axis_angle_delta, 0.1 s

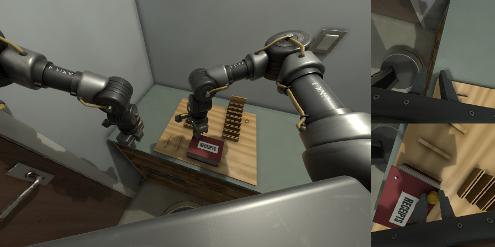R 459 -129 94, 0 0 -100, 98 20 0, 23. L 451 160 110, 7 12 -99, 87 -50 0, 26. Base. Camera 125 -13 611, 62 -11 -78, -18 -98 0

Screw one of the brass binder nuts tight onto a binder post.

right position: 0.0 0.0 -0.1; rotation: 0.00 0.00 -1.00 28.1; gripper: 0.0
left position: 0.0 -0.1 0.0
